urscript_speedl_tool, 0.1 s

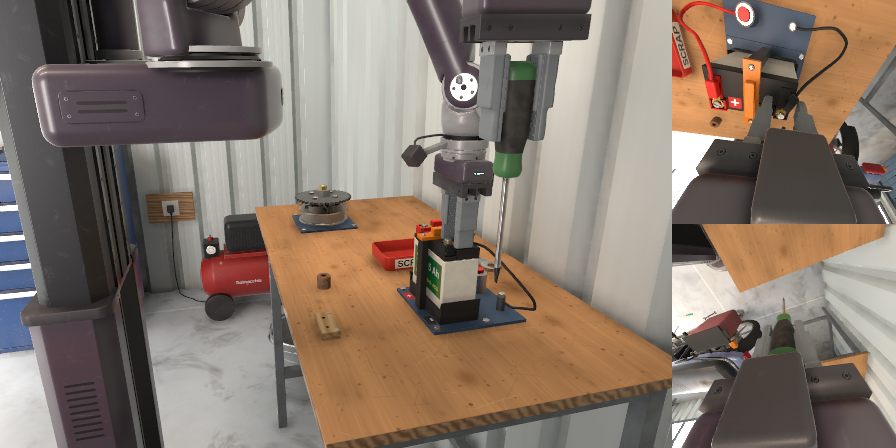R 162 50 441, 0 100 0, 100 0 9, 30. L 186 246 693, 0 100 0, 24 0 -97, 33. Base. Camera 395, 0 31 95, 100 1 0

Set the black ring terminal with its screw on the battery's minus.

speedl(in_tool([0.000, 0.000, 0.000, 0.00, 0.00, 0.00]), a=5) # right
rq_move(255) # right
speedl(in_tool([0.007, -0.001, -0.005, 0.04, 0.39, 0.00]), a=5) # left
rq_move(165) # left
set_base([0.000, 0.000, 0.00])
